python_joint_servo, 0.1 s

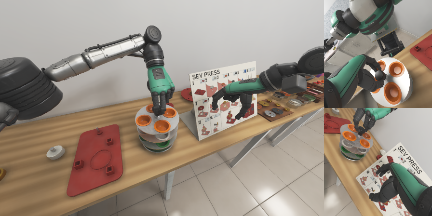R joints 102 82 -81 121 102 -64 -6, 446 -237 177, 0 0 -100, 70 72 0, 64, tips 15 8 125, 23 86 125, 6 86 126, -10 40 66, -22 39 59. L joints 105 16 -85 68 130 -109 -100, 451 18 188, 0 1 -100, 95 31 0, 30, tips 14 -24 124, 24 -68 125, 6 -69 125, -10 -43 56, -22 -42 51. Torso joints 236. Base. Head 0 32. Camera 149 -1 438, 77 0 -64, 0 -100 0
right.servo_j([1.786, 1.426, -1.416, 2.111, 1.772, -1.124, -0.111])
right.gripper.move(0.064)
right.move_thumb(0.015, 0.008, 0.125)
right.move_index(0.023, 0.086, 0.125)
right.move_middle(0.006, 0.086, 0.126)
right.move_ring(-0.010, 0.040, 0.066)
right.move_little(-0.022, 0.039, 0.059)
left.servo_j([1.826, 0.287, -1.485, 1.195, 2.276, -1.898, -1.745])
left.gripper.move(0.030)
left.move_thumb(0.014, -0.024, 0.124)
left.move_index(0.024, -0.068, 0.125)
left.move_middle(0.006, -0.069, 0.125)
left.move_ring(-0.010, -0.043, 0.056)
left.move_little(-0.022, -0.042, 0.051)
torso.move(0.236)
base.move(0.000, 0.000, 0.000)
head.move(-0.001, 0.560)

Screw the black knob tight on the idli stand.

right.servo_j([1.785, 1.424, -1.416, 2.111, 1.771, -1.123, -0.109])
right.gripper.move(0.063)
right.move_thumb(0.015, 0.007, 0.125)
right.move_little(-0.021, 0.039, 0.058)
left.servo_j([1.822, 0.372, -1.479, 1.288, 2.284, -1.761, -1.549])
left.gripper.move(0.031)
left.move_thumb(0.015, -0.023, 0.124)
left.move_index(0.023, -0.070, 0.125)
left.move_middle(0.006, -0.070, 0.125)
